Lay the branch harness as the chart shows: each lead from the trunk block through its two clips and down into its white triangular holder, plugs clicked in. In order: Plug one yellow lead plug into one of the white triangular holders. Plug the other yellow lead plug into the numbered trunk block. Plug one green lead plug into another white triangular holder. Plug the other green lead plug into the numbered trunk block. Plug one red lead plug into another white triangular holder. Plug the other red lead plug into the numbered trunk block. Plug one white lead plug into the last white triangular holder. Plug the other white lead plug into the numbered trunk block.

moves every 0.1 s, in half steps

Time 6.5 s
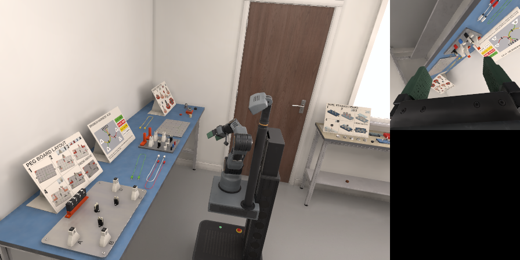C524 R547696673430565529435458437094e579654574

hold
R500494500
R500480500e500482500
R500464500e500464500
R500452502e500454500
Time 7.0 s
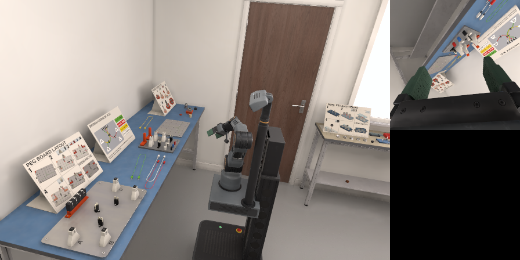C524 R547690673430565529435458437094e579650574

R500450500e500456500
R500452500e500456500
R500462500e500456500
R500478500e500464502
hold
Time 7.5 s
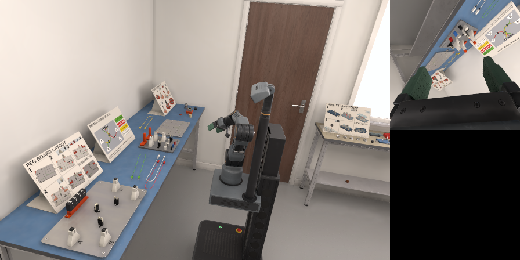C524 R547681673430565529435458437094e579639574

hold
hold
hold
hold
B500500501
B500500505
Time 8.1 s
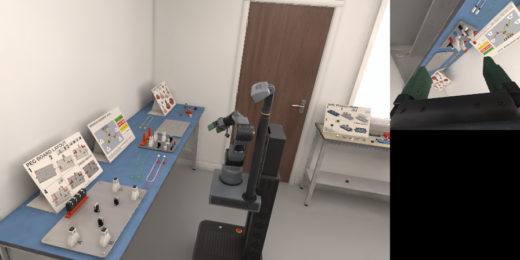C524 R547681673430565529435458437094e579639574

B500500511
B500500518
B500500524
B500500529
B500500534
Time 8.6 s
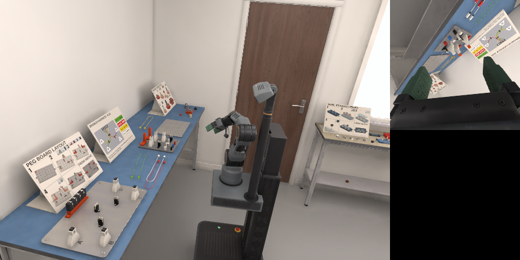C524 R543681669428565524439458432094e582639573

B500500539
B500500544
B500500549
B500500553
R498500499 B500500558
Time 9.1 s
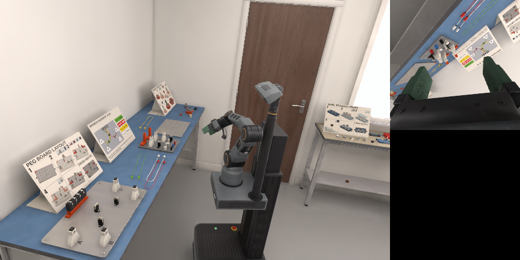C524 R535681660425565512451458423094e589639571

B500500562
R500500500 B500500566
B500500569
R500500500 B500500573
B500500576
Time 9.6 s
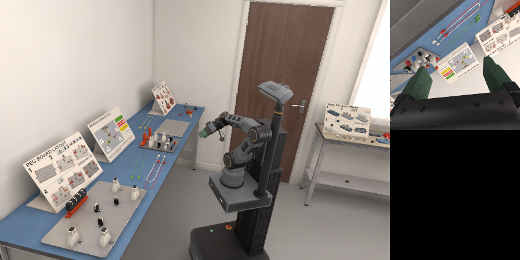C524 R526681644425565493472458414094e600639571

B500500579
B500500582
B500500584
B500500586
B500500587
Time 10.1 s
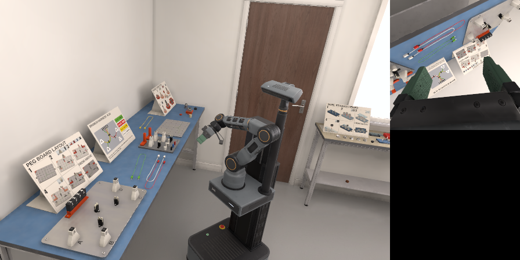C524 R521681622430565471499458409094e613639575

B500500588
B500500589
B500500589
B500500589
B500500589
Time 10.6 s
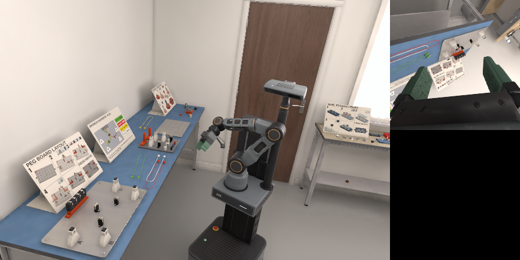C524 R523681597443565450528458413094e625639583

B500500588
B500500587
B500500585
B500500583
B500500581
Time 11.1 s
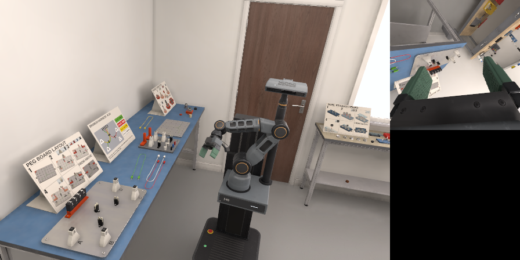C524 R533681574463565434556458428094e634639594

B500500578
B500500575
B500500572
B500500569
B500500565
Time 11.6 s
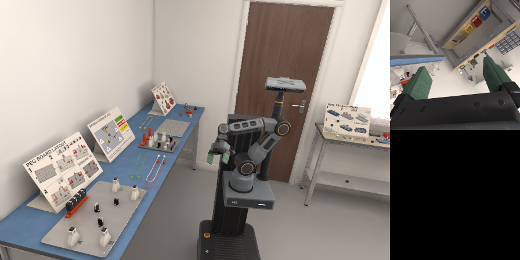C524 R546681559482565426573458445094e639639605

B500500560
B500500555
B500500551
B500500546
B500500541
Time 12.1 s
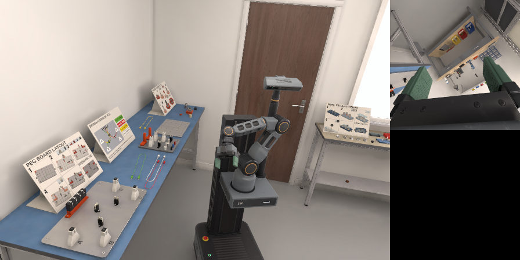C524 R558681550496565424582458460094e640639614

B500500536
B500500531
R498500500 B500500526
B500500520
B500500514
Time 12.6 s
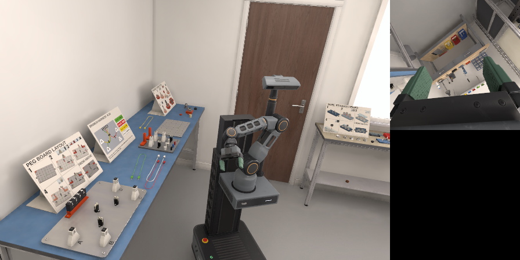C524 R565681547504565424585458469094e640639618

B500500509
hold
B494500500
B484500499
B473500499
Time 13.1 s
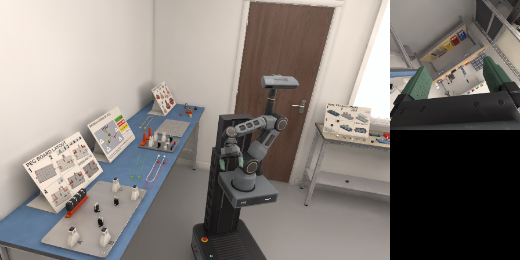C524 R564681551505565424586458469094e639639622

B464500499
B455500499
B447500499
B440500500
B436500500
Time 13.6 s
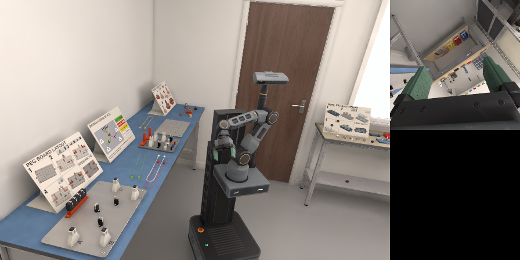C524 R557681577505565424586458469094e632639646

B432500499
B430500499
B430500499
B433500499
B436500499
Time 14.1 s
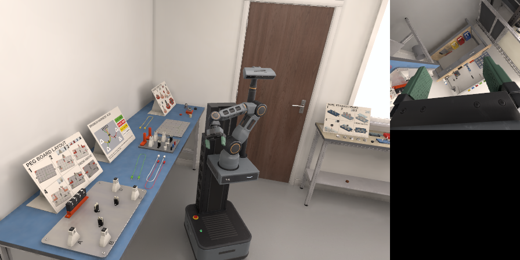C524 R546681612504565424586458469094e622639680

B441500500
B448500500
B456500500
B465500499
B474500500
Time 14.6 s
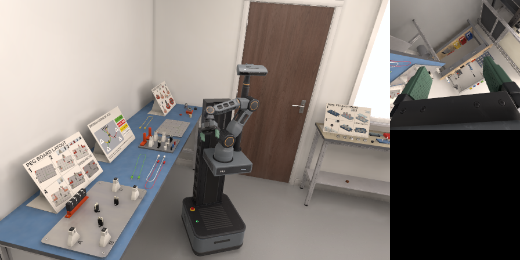C524 R539681635504565424585458469094e615639705

B485500500
hold
hold
hold
hold
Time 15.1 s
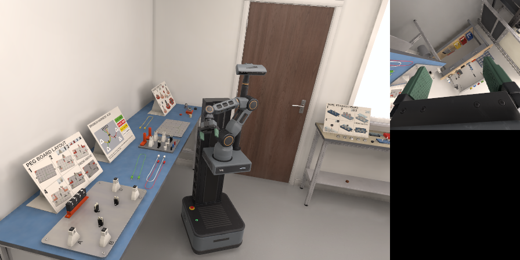C524 R539681637504565424585458469094e614639709

hold
hold
B498500503
B492500514
B486500528
B483499533
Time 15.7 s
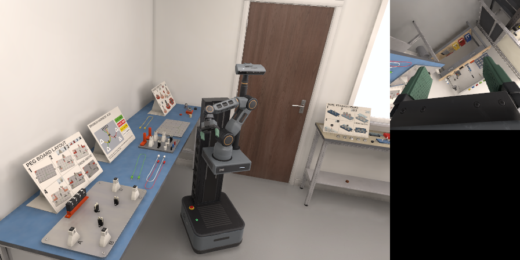C524 R541681639507565425587458472094e613639714

B488500524
B493500506
B490500491
B480500481
B469501472
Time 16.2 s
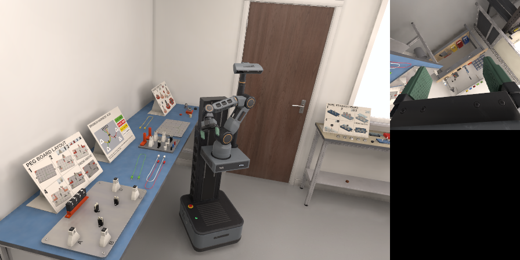C524 R541681643509565425587459475094e610639721

B459501464
B450502458
B443502453
R499500502 B437503447
B434503444
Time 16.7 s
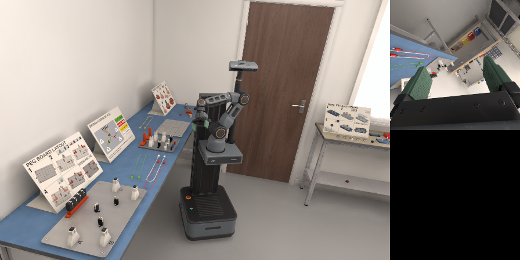C524 R524681672498565424583458462094e603639740

B432504442
B431504443
B433504445
B436503449
B442503453
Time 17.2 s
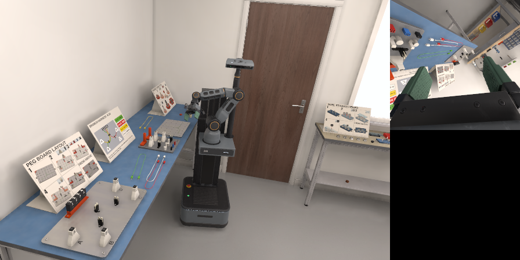C524 R507681717482565426573458446094e600639766

B449502458
B457502464
B466501473
B477501482
R501500496 B489501492
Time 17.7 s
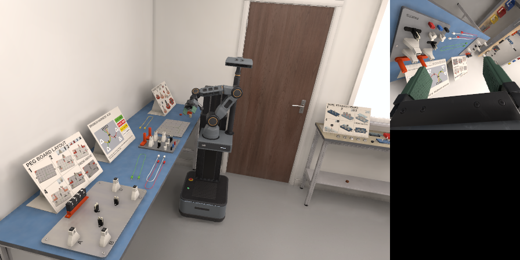C524 R502681748473565429565458436094e600639782

hold
hold
hold
R497500503502498501460 B500500500
R485506506514492507460
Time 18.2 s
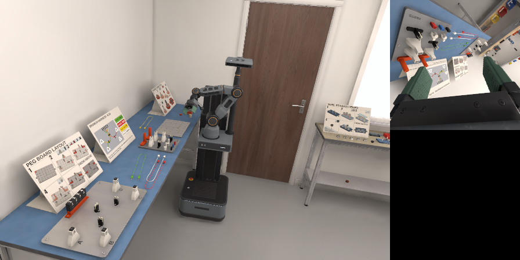C524 R502681749472565430565459436094e600639783

R468510512529484516460
R451516520545474522500
R438518525554468526460
R432520527558462527460
R431520527558458525460
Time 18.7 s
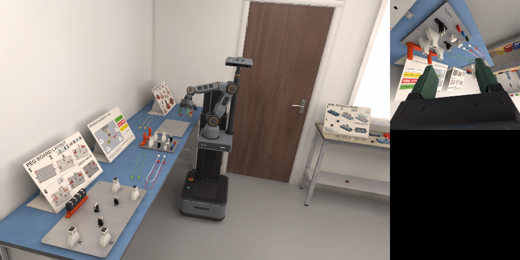C524 R489685755472584454584498446064e586631787

R429520528555454522460
R425520529554452520500
R423520529552448520500
R421520532550446519500
R419520532547442515500
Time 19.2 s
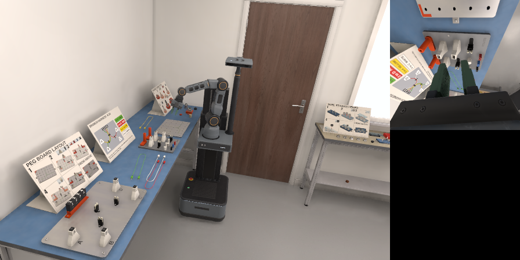C524 R471690762470594482595528489024e565626785

R417520533545440514500
R415520533541438517500
R414522536537436516500
R413522538533434517500
R411522540529432516500
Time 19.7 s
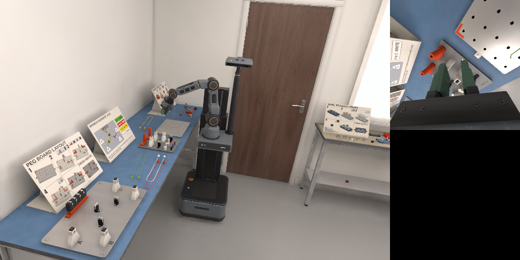C524 R446696772461592500575531558024e546626782

R416522545526430514500
R422524550523430511500
R427526555521428509500
R430528558518428508500
R437530563516426506500
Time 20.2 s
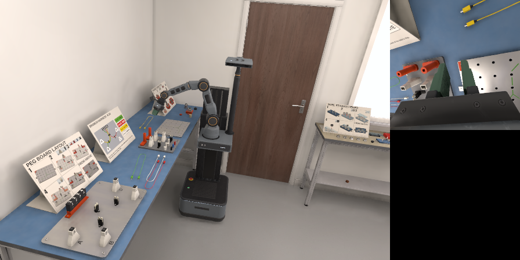C524 R428702783456589493526520594024e528631785

R442530566512426505500
R448530573505426505500
R452532574501424506500
R457534575498424509500
R460534572497424511500
